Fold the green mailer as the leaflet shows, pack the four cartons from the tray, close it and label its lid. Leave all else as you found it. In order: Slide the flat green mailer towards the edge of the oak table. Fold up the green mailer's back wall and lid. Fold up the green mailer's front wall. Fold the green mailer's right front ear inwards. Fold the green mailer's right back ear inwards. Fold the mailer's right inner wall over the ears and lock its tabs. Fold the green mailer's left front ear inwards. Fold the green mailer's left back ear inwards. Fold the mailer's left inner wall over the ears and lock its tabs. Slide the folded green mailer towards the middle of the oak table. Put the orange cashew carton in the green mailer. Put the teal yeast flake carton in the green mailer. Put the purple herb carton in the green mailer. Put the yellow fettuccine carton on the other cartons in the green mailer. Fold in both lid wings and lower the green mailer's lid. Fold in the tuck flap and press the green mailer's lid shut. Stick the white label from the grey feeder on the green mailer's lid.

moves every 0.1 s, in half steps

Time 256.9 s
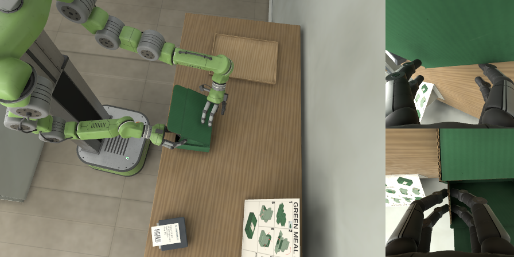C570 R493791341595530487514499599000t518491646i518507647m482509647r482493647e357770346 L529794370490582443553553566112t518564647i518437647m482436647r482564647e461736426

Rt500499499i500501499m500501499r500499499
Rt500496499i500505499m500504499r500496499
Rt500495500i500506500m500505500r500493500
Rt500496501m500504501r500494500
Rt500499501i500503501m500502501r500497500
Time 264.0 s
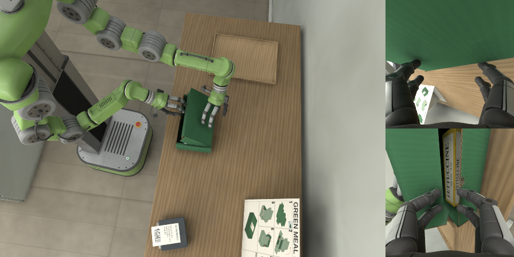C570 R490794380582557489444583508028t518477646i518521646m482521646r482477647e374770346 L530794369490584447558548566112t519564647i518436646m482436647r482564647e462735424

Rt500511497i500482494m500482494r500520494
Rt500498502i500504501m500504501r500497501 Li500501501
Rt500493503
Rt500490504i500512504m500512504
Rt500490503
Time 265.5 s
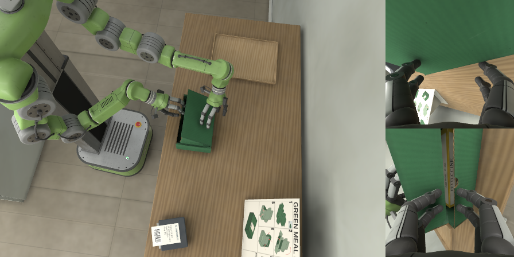C570 R489797380578561489440579509028t518477647i518521647m482521647r482478646e375769347 L529794368491587452564542565112t519564647i518436646m482436647r482564647e461735422

R494512500 L488512497511506489500
R491514501 L488512497511506489500
R491512501t501495501 L488514497511506489500
hold
Li500502501
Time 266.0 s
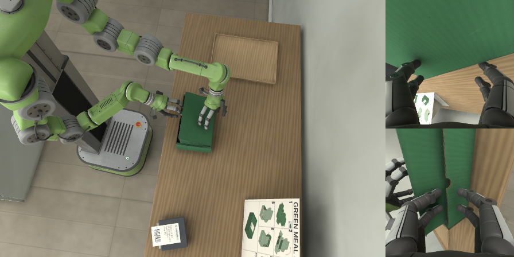C570 R488801380578562489439579509028t519477647i518521647m482521647r482478646e374770346 L528796368496591458568534565112t519564647i518436646m482436647r482564647e458737421

R500498500t500495501
hold
R496496500
R478482500t500496501
R460466497 L493508497504502495500
R457466479 L489514496511504487500
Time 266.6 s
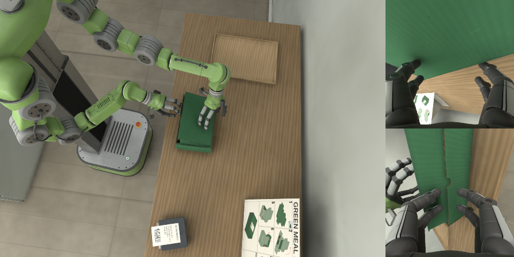C570 R484798380578561489439579509031t519475647i518521647m482521647r482478646e371769344 L528796368496591458569533565112t519564647i518436646m482436647r482564647e458738421

R463476457t500501500 L487516495520504478500i500502501
R470486441t500503499 L488520493524504473500
R476490437t500504499 L488518493523502475500
R479492434 L491512494516500482500
R481492434 Li500501501
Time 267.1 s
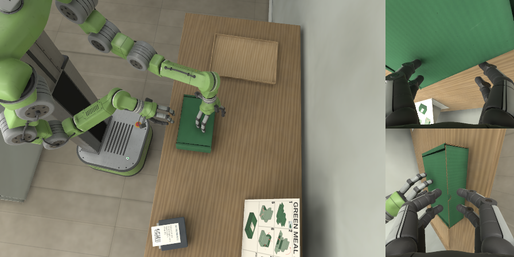C570 R476794366578562489439579509028t519478647i518521647m482521647r482478646e359767339 L526798367511596473574511566112t519564647i518437647m482436647r482564647e450743418

R483494435
R483496440 L497516501
R488496461
R493498484500500500500
R499498497
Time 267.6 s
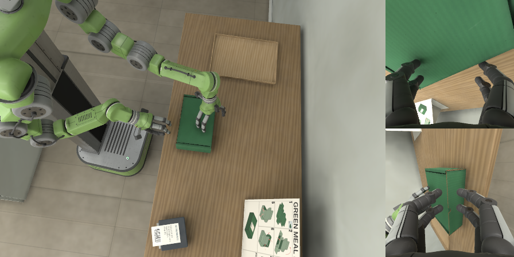C570 R473793354578562489439579509028t519478647i518521647m482521647r482478646e351764340 L526799368511596473574511566113t519564647i518435646m482436647r482564647e450743418

hold
R505496498499500497500t500499500i500502500m500502500 L494506500t500497500i500504501m500502500r500498500
R528488489497504490500 L494470498t500491500i500509500m500508500r500492500
R555478481497506481500i500501500m500501500 L494434504505502498500t500488500i500512500m500511500r500488500
R570472476495508474500 L495430539508512497500i500511500m500511500r500489500
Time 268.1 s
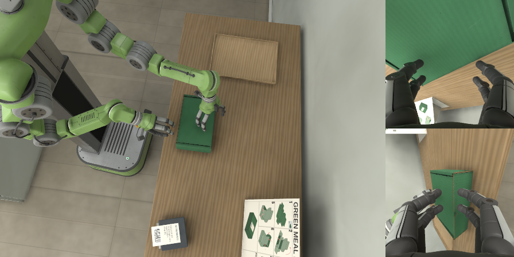C570 R479790352581556487444583509030t519477647i518523647m482523647r482478646e354766341 L526793367511596474574509566097t519556647i518443647m482443647r482557647e450741418

R572470477495508474500 L494460580512522498500t500494500i500512500m500511500r500488500
R571470479495508474500 L495482601513526501500t500496500i500512500m500511500r500488500
R568472480495508474500 L496484604514528501500t500495500i500512500m500512500r500488500
R545482485496506483500 L496486604514530501500t500494500i500512500m500512500r500488500
L496486604514530501500t500492500i500512500m500512500r500488500
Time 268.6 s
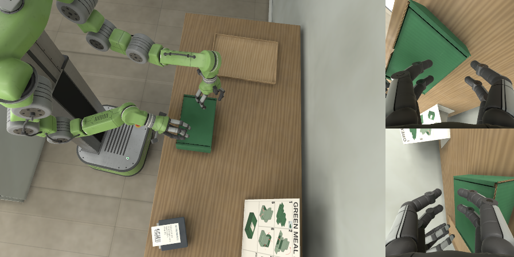C570 R496784346590539480462592509030t519477647i518523647m482523647r482478646e365770345 L525786388507598481586503551073t519548647i518459647m482458647r482541647e449740426

L494486603514528501500t500491500i500512500m500512500r500488500
L492486602516528502500t500491500i500512500m500512500r500488500
L492486602516528502500t500488500i500512500m500512500r500488500
L494486603514528501500t500488500i500512500m500513500r500487500
L495486601514528501500t500488500i500511500m500512500r500489500
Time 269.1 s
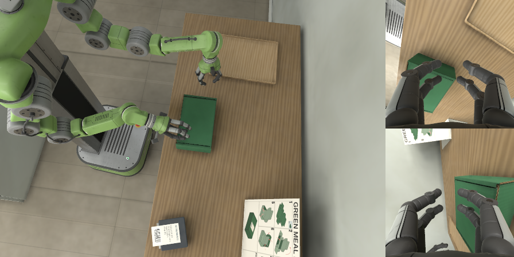C570 R496783346590538479463592509030t519477647i518523647m482523647r482478646e365770345 L523783417503600493597499526037t519531647i518478647m482477647r482521647e448739434

L496488593514526501500t500488500i500506500m500506500r500494500
L496492559511518500500t500488500i500505500m500505500r500496500
L497496525t500496499i500507498m500508498r500492498
R498498499501500498500 Lt500487494i500522490m500522490r500479490
Lt500497500i500499500m500499500r500501500
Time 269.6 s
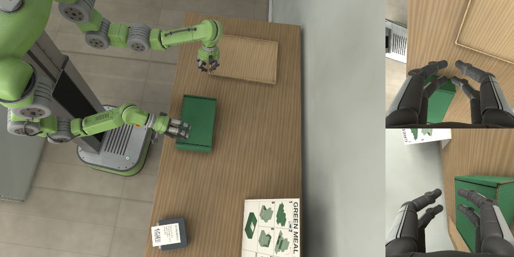C570 R497783346590538479463593509030t519477647i518523647m482523647r482478646e365770345 L523781430502600500599498513008t519516645i518492644m482492644r482507644e448740438

Lt500493498i500507497m500506497r500494497
Lt500505503i500489505m500493503r500508503
Lt500502502i500493503
B500499500
Lm500497501r500503501 B498494502
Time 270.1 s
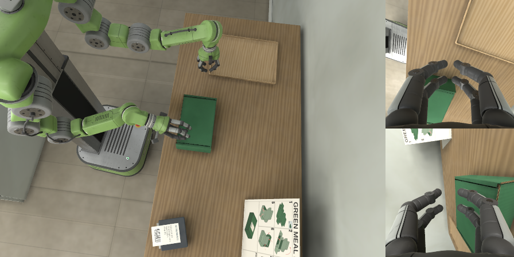C570 R497783346590537479464593509030t519477647i518523647m482523647r482478646e365770345 L523781430502600500599498513011t519514647i518487646m482487646r482513646e448739438

B496488504
L495496496 B494481506
B492475507
L496496494500500500500 B490468509
B488463511
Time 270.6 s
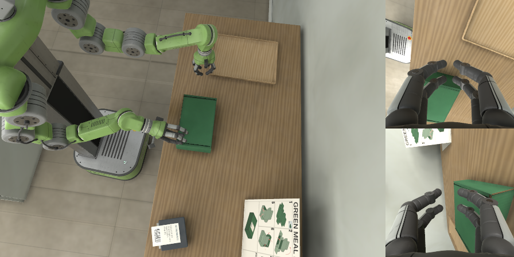C570 R492783340591538481463593508030t519477647i518523647m482523647r482478646e360770335 L517781424502600500599498515012t519514647i518486647m482487647r482514647e441739430

B487457513
R498500499 L496498499 B486452514
B484447515
B483443517
B481439518
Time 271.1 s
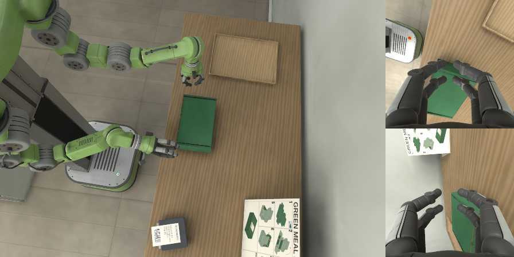C570 R482783324592538486463593506030t519477647i518523647m482523647r482478646e351770312 L502781409502600500598498520012t519514647i518486647m482487647r482514647e427739411

B481435519
B479432520
B479429522
B479428522
B478426522
